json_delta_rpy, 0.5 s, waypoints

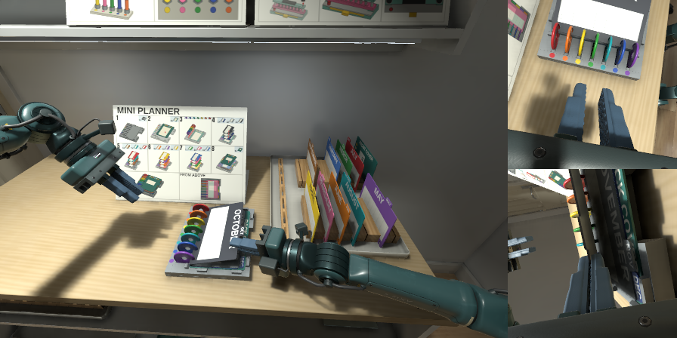R 432 -2 59, 48 84 -24, -4 -26 -97, 1. L 516 221 161, -8 -58 -81, -99 14 -1, 15. Base. Head -6 35. Camera 117 -9 491, 81 -9 -57, -11 -99 0

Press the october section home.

{"right": {"position": {"x": 0.0, "y": -0.1, "z": -2.1}, "rotation": {"roll": 0.0, "pitch": 0.1, "yaw": 0.0}, "grip": 0.21}, "left": {"position": {"x": -0.2, "y": 0.2, "z": 0.3}}, "head": {"pan": 0.1, "tilt": 0.0}}
